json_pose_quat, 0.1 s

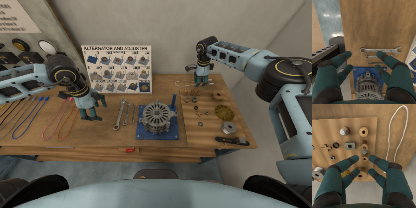R 615 -264 116, -1 -18 -98, 100 -3 0, 21, tips 19 -19 131, 19 18 131, -19 18 131, -19 -19 131. L 379 259 164, 1 0 -100, 100 0 1, 55, tips 19 35 132, 19 -36 131, -19 -35 131, -19 35 131. Base. Head 0 54. Camera 127 1 577, 58 0 -81, 0 -100 0
{"right": {"position": [0.615, -0.264, 0.116], "rotation": [0.061, 0.716, 0.692, -0.065], "gripper": 0.021, "thumb": [0.019, -0.019, 0.131], "index": [0.019, 0.018, 0.131], "middle": [-0.019, 0.018, 0.131], "ring": [-0.019, -0.019, 0.131]}, "left": {"position": [0.379, 0.259, 0.164], "rotation": [0.002, 0.708, 0.706, 0.002], "gripper": 0.055, "thumb": [0.019, 0.035, 0.132], "index": [0.019, -0.036, 0.131], "middle": [-0.019, -0.035, 0.131], "ring": [-0.019, 0.035, 0.131]}, "base": [0.000, 0.000, 0.000], "head": [0.001, 0.950]}

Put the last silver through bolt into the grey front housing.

{"right": {"position": [0.617, -0.264, 0.101], "rotation": [0.063, 0.700, 0.709, -0.058], "index": [0.019, 0.019, 0.131]}, "left": {"thumb": [0.019, 0.036, 0.131], "index": [0.019, -0.035, 0.131], "ring": [-0.019, 0.034, 0.131]}, "head": [0.000, 0.950]}
